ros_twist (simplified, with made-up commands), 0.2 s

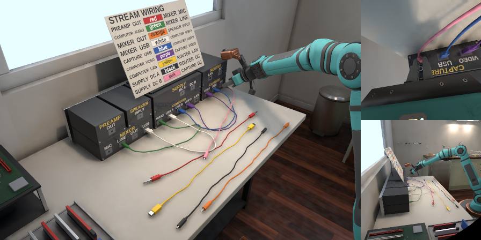R 891 -441 38, 77 2 -63, -2 100 0, 10. Camera 201 656 677, 56 -62 -56, -74 -67 0

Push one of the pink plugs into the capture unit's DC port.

twist: {linear: {x: 0.028, y: 0.001, z: 0.001}, angular: {x: 0.00, y: 0.00, z: 0.00}}
gripper: {position: 0.000}
